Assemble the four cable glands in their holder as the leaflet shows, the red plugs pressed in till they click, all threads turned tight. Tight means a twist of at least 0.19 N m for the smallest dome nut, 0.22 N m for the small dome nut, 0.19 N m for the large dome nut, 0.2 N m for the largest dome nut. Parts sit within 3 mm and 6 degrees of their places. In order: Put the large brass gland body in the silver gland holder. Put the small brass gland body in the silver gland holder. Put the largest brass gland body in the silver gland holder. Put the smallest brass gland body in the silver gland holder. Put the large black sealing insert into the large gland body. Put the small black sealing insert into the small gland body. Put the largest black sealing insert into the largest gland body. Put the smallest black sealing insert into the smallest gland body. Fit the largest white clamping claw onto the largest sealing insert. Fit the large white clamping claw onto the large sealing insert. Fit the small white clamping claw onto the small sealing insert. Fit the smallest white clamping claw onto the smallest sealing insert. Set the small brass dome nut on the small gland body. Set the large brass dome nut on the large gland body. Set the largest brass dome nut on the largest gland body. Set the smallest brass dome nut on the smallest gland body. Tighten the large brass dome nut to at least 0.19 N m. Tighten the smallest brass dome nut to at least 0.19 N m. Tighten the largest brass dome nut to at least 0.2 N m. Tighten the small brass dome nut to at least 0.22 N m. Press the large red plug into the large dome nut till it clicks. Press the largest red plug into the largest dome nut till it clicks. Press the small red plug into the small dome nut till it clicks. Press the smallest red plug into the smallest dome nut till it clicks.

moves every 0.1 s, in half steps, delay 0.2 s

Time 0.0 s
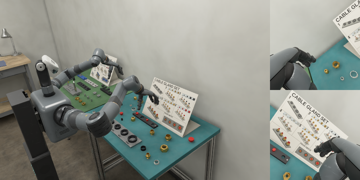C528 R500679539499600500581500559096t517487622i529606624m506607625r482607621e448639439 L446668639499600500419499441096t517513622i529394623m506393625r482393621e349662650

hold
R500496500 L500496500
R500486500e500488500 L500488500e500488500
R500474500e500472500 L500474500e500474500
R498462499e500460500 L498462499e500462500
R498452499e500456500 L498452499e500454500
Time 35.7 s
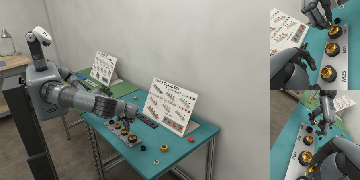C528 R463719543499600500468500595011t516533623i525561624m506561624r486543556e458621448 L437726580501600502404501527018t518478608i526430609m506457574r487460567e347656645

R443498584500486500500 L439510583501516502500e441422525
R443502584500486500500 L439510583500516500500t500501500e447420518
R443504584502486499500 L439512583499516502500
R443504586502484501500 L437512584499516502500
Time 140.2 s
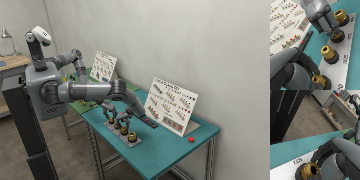C528 R458728553500600500417500556031t516522623i526569625m506569624r487541560e466622479 L432730586500600502404499529018t517470623i525436624m506436624r487460559e372622649

R498504499500602500500 L500502500498602501500
R498504499500602500500 L500504500498602501500e524512490
R498504499502600501500r500501499 L502504501500600500500r500499499
R498504499500600500500 L500504500500602500500
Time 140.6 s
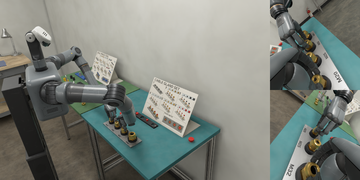C528 R458728553500600500470500595031t516522624i526570625m506569624r487541558e465620468 L432730586500600501443499582018t517470623i525436624m506436624r487459558e373620649

R500504500500600500500 L501504498499602502500
R499504502500600500500 L500504500499600504500
R499504502500600500500 L500504500499600502500
R499504502498600499500e502554538 L501504498499602502500
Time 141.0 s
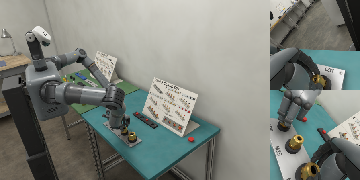C528 R458729552499600500544500590031t516522624i526570625m506569624r487542557e464622463 L432730587500600501516499599018t517470623i525436624m506436624r487458557e383623644

R499504502498600499500e502554552 L501504498499602502500
R499504502498602499500 L501504498501602502500
R499504502498594499500e493558556 L501504498502594501500
R498504501499558498500 L500504500500560500500
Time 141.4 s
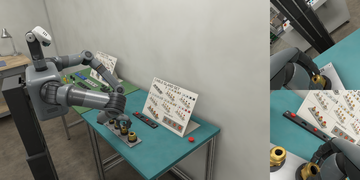C528 R458729552499600500594501535031t516522624i526570625m506569624r487542557e464632469 L433730587500600500580500560018t517470623i525436624m506436624r487458557e398625633

L498504499
R499502502500504500500 L499502498502504501500
hold
hold
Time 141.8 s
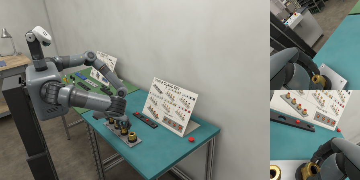C528 R458729552500600500600500500031t516523624i526570625m506570624r487542557e463640476 L433730587500600500596500528018t517470623i525436624m506436624r487458557e405624625

R498500501t502512498i500495499m500495499 L500500500t501487497i500505499m500506498r500499500
R498496501500498500500t501504500i500498500m500498500 L502496501t500496499i500502499m500502499
R498496501500484500500t500499500i500501500m500501500 L502496501500486500500t500501500i500499500m500499500r500501500
R499498502500464500500t500498500 L501498498500466500500t500502500i500499500m500499500r500501500
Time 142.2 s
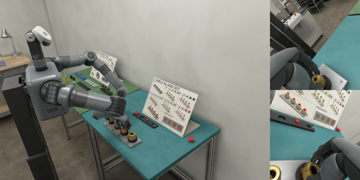C528 R458728552499600500600501499031t516523624i526570625m506570625r487542557e463640476 L433729587500600501596500528018t517470624i525435625m506436624r486458557e405624624

R499498502500436500500t500498500i500501500m500502500e507458467 L498500499500436500500t500502500i500499500m500498500e469500537
R498500499500412500500t500498500i500502500m500503500 L498500499498410499500t500502500i500498500m500498500
R499500498500400500500t500497500i500504500m500504500e502440449 L498500501498400499500t500503500i500497500m500497500
R499500498501396502500 L498500501500398500500i500498500
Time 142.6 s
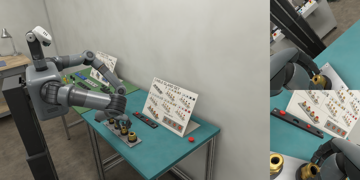C528 R458728553500600500594501534035t516520624i526572625m506572625r487542557e464636472 L433729587499600501580500560023t517473624i525433625m506434624r487458557e401624629

R500498500501396502500r500499502 L498500499500398500500r500501503
R501500498502396501500r500499505e499460483 L500498500499396498500r500501505
R501500498502398501500t501500500r500498506 L500498500499396498500r500501507
R501500498499398502500r500499506 L498500499501396498500m500499500r500501506
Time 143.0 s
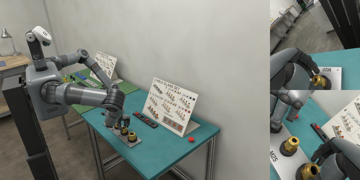C528 R458728553500600500544500590041t516518624i526575625m506575625r487542558e463624463 L432729587499600501517499599028t517475624i525431625m506431624r487459559e387623641

R501500498499396502500t500501500r500499504 L498500499501398498500r500500504
R501500498499396502500r500500503 L501500498499398498500r500500502
R502500499499398502500 L501500498499398498500i500499500r500500501
R502500501499398502500 L499498498501398498500r500500501
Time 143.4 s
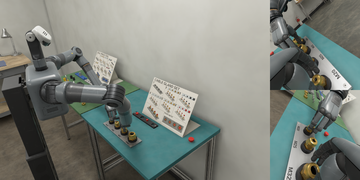C528 R458728552500600500460500591041t517518624i526575625m506575625r487540566e465620468 L432729587499600501435499576028t517476624i525431625m506431624r487460566e373620649

R501498502499398502500 L498498499500398500500
R501498502500398500500 L498500499500398500500
R501500504500398500500 L498502499502398499500
R499500504498398499500 L498502499502398499500e535560479
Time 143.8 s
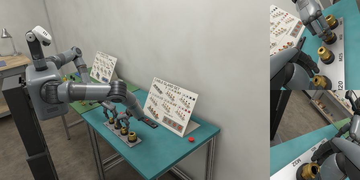C528 R458728552500600501412499547040t516518624i526575625m506575625r487540566e466622479 L432729586499600500402499519029t517476624i526430625m506430624r487460567e373620649

R499498502498398499500 L501500498502398501500
R501500502498398499500 L501498496502398501500e546568461
R499500504498398499500e475496589 L499500496502398501500
R499500504498404499500 L499500498504406501500
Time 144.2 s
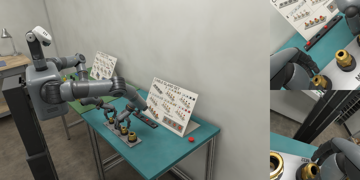C528 R458728552499600501407500463040t516518624i526575625m506575625r487540566e463624501 L433729586499600499422499437029t517476624i526430625m506430624r487460567e381636643

R499498502498440499500 L499498498504440501500
R498498501500478500500
hold
hold
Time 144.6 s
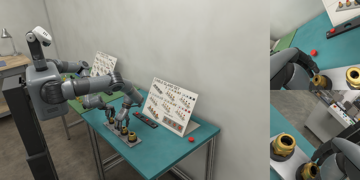C528 R458728552499600500433499426040t516518624i526575625m506575625r487540566e460623511 L432729586499600500457500410029t517476624i526430625m506430624r487460567e385645637

hold
hold
R498502499t500506500i499494500m500494500 L500502500t500495500i500505500m500505500
L502502501
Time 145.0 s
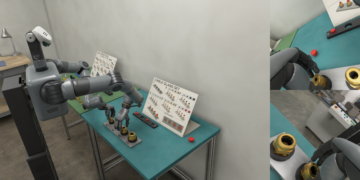C528 R458728552499600501433500426040t516518624i526575625m506575625r487540566e460623511 L433729586499600501457500410029t517476624i526430625m506430624r487460567e385645637

R499502498500502500500t500505500i499494500m500494500e503508490 L500502500500502500500t500495500i500505500m500505500
R499500498500506500500t500502500i500499500m500499500e506514487 L500500500500506500500t500501500i500505500m500505500
R500500500498518499500t501508498i500497499m500497499r500500499 L500500500500518500500t500499500i500501500m500501500
R500502500498536499500t502514497i500494499m500495498r500500497 L500500500500536500500t501492498i500503499m500502499r500500499e494474515
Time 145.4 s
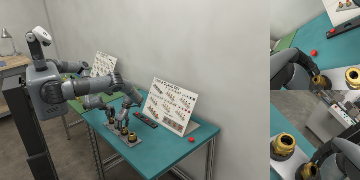C528 R458728552499600501432500427033t516521624i526570625m506570625r487540566e461624509 L433729586499600501455500411021t517473624i525435625m506436625r487460567e385645637

R500502500500564500500t502518496i499492498m500492497 L500502500498564499500t501485496i500505498m500504498r500500497
R498504499502588501500t502516496r500500497 L500502500498588499500t501483495i499507498m500506497e471440536
R498504499502598501500t502517496i499491498m500492498r500500497 L498502499500598500500r500500497
R498504499500602500500r500500497 L500504500500602500500i499508498m500507498r500500497e464434531
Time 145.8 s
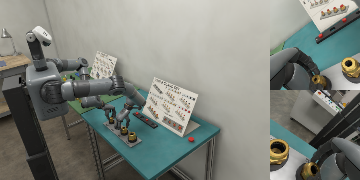C528 R458729552500600500407500464030t516523624i526570625m506569624r487540563e463626501 L433730586499600501421500439018t517471623i525436625m506437624r487460564e381636642

R498504499500602500500r500500497 L500504500498602499500r500500497
R498504499502602501500 L499504502498602499500r500500497e470446519
R500504500502600501500t503517496r500501497 L500504500498602501500
R500504500502602501500 L500504500499602502500r500499497
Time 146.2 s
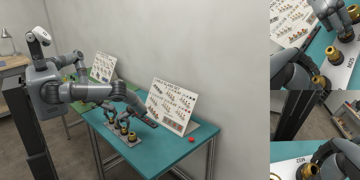C528 R458729552500600500408500539030t515522624i526569625m506569624r487540560e466625482 L433730586500600502401500511018t517471623i525436625m506437624r487460560e374623648

R499504502502602501500 L500504500499602502500
R499504502502602501500r500501499 L499504502498602501500
R499504502500602500500 L499504502498602501500r500499499
R499504502500602500500 L501504502499602502500
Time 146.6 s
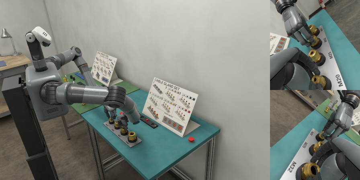C528 R458729552499600500460500592030t516522623i526569625m506569625r487542557e464622466 L432730586500600501436499577018t517471623i525437625m506437624r487459558e373620649

R499504502500602500500e497496489 L502504501499602502500
R499504502501600498500e499516498 L502504501499600502500
R500504500499600498500 L500504500499600502500e570520459
R500504500501602498500e503540526 L500504500499602502500
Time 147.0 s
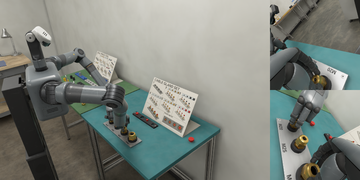C528 R458729553499600500526500597030t515522623i525568625m506568624r487542557e464620464 L432730586500600501497499600018t517471623i525437625m506437624r487458557e379622646

R500504500500602500500 L502504501499602502500
R500504500498602499500t504518496r500501500e501554548 L502504499501602502500
R500504500498600499500 L502504499502602501500
R500504500499594498500e494554557 L502504499502596501500
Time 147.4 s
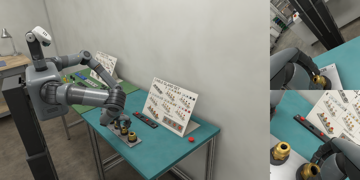C528 R458729553498600501586501552030t515522623i525568625m506568625r487542557e464627468 L432730587500600500567500574018t517471623i525437625m506437624r487458557e394625636

R498502499496558499500 L501504498502558501500
R498504499496520499500 L501504498499520502500
L501504498500504500500
L501504498
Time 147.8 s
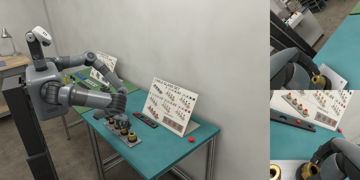C528 R458729552499600500600501500030t516522623i526569625m506568625r486543557e464637478 L433730587500600500596500529018t517471623i525437625m506437624r487458557e404625625

R500504500
R500502500500500500500t502513498i500494499m500495499 Lt501488497i500505498m500505498r500499499
R498500499t501505500i500498500m500498500 L502500499t500496499i500502499m500502499r500499500
R498498501t500499500i500501500m500501500 L502498499t500501500i500499500m500499500r500501500
R498498501500484500500t500499500i500501500 L502498499500486500500t500501500i500499500m500499500r500501501
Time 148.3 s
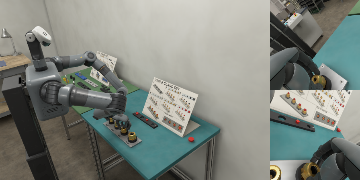C528 R458729552500600500600500499031t517522624i526569625m506569625r486543557e464638478 L433730587500600500596500528018t517471623i525436624m506437624r486457557e405625625

R498498501500464500500t500498499i500501499m500501499 L501498498500464500500t500502500i500498500m500498500
R498498499500436500500t500498500i500502500m500502500e505462466 L498498499500432500500t500502500i500498500m500498500
R500498500500410500500t500496500i500504500m500504500 L498500499500408500500t500503500i500497500m500497500
R500500500500398500500t500498500e502440449 L499500502500394500500
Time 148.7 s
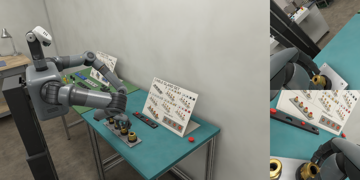C528 R458728553499600500598500518035t517520623i526571625m506571625r486543557e464636476 L433729587499600501589500545023t517473623i525434625m506435625r487458557e403625627

R498500499501396502500m500503500r500499502 L498500501501392498500t500501500i500498500m500497500r500501503
R498498499501396502500r500498506 L498498501499392498500r500501505
R501498498501394502500r500497507e498464479 L498500499499392498500r500501506
R503500497500396500500r500499506 L499500498498392499500r500501505
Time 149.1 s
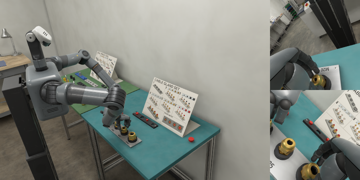C528 R457728553500600500551500586041t517518623i526575625m506575625r487542559e464623465 L432729587499600501521499598028t517475623i526431625m506431625r487459560e385624642

R503500497500398500500r500500504 L501500498498392499500r500500504
R502498499501398502500t500501500 L500500500499392498500
R502500499499396502500 L499500498501392498500
R502500499499396502500 L501498496501394498500r500500501e504482501
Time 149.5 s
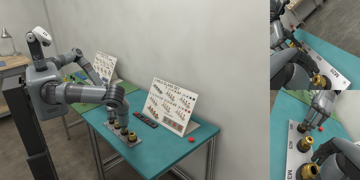C528 R458728552501600500485500599041t517518623i526575625m506575625r487541566e464620464 L432730587499600501452499588028t517476623i526431625m506431625r487460566e375622648

R504500501499396502500 L502498499501394498500
R501500502499396502500 L498502501500392500500e501540498
R501498504499404502500 L496502501502400499500
R501498504498438499500 L494500500502436499500
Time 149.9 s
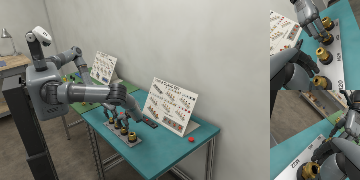C528 R458729552500600501420499560040t517518623i526575625m506575625r487541566e466623474 L433729586499600500404499527029t517476623i526431625m506431625r487460567e373619648

hold
hold
L501500496502500501500
hold
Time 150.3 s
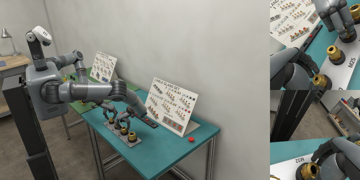C528 R458728552500600500404500527040t517518623i526575625m506575625r487541566e466624485 L432729587500600500401500489029t517476623i526431625m506431625r487460567e374627648

hold
R497500503t500503500i500497500m500496500 Lt500498500i500503500m500503500
Rt500505500i499494500m500494500 L502502501500502500500t500495500i500505500m500505500
R498500499500502500500m500494500 Lm500505500
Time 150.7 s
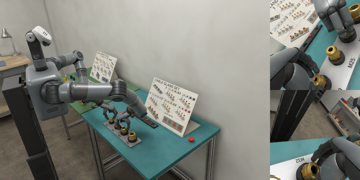C528 R458728552500600500404500527040t517519623i526575625m506575625r487541566e466624486 L432729586499600501401499489028t517476623i526431625m506431625r487460567e375627647

R498502499500506500500t500499500i499494500m500494500 L501500498500506500500t500496500i500505500m500505500
R498502499502518501500t501502499i500498499m500498499 L501500498500518500500t500501500i500500499m500505500
R500502500502536501500t501509499i500496499m500497499r500500499 L500500500500536500500t500497499i500502499m500501499e493482504
R502502499500566500500t502517497i500495499m500495498r500500497 L500502500498560499500t501490498i500504499m500502499r500500498
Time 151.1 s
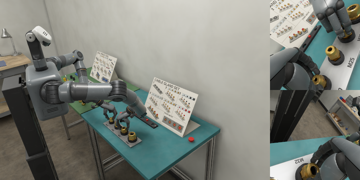C528 R457728553500600500406499533033t516519623i526569625m506569625r487541566e466624484 L433730586499600501400499495021t517473624i525435625m506437625r487460567e374626648

R501504498500592500500t502518497i500494499m500494498 L501502498498582499500t501487497i500506499m500503498r500500497e490468506
R498504499500604500500t502517496i499492498m500493497r500500497 L500502500500594500500t501487497i500506499m500505498r500500497
R498506499500606500500m500493498r500500497 L500504500499596502500t501486496m500506497r500500497
R500506500500608500500 L499504502499596502500t501485495i499507498r500500497
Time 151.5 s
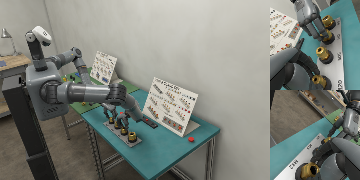C528 R458728553500600500434500575031t516522623i526569625m506569624r487541563e466623474 L433730586500600501409500541019t517471623i525436624m506437624r487459564e372621649

R500506500500606500500r500500497 L499504502499594502500t501485496r500500497
R500506500500606500500 L500504500498594501500m500507498r500500497
R498504499500600500500r500501497 L500504500498596501500
R499504498500560500500 L502504501499594502500r500499497
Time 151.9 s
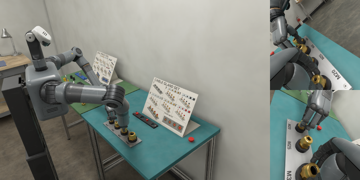C528 R458729553500600500519500598031t516521623i525569624m506568624r487541559e464620464 L432730586500600501467499594018t517471623i525436624m506437624r487459560e376622647

R498506499499522502500 L500504500499588502500
Rr500501499 L500502500499556502500
R499504498 Lm500507497r500499499
R498504499
